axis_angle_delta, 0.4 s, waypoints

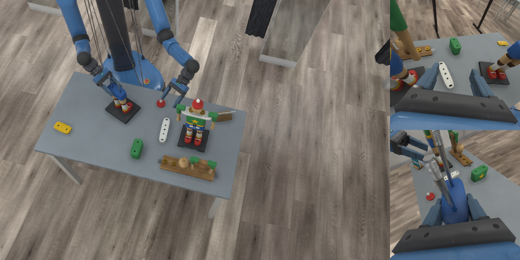R 571 -61 206, 64 53 -56, 64 -77 0, 55. L 707 203 208, 47 -68 -56, -82 -57 0, 74. Base. Camera 1575 38 1637, -42 16 -89, 26 97 5

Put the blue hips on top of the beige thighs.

right position: 0.0 0.0 -1.9; gripper: 4.6
left position: 0.1 0.0 -0.1
base: 0.0 0.0 0.0
